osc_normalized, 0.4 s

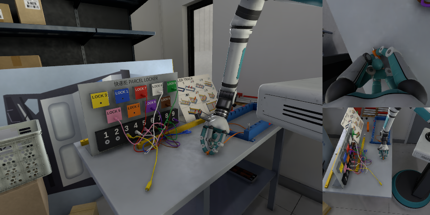R 428 174 14, -28 50 -82, 39 -72 -57, 25, tips 0 17 122, 11 -4 146, -15 -21 74, 12 -15 97, -12 -1 146. Base. Camera -130 504 386, 94 -23 -27, -26 -96 -7

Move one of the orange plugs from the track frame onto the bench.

[0.000, 0.000, 0.000, 0.000, 0.000, 0.000, 0.61, 0.000, -0.002, -0.009, 0.116, -0.036, 0.037, 0.000, 0.000, 0.000, 0.000, 0.000, 0.000, -0.101, -0.012, 0.024, 0.000, 0.000, 0.000]
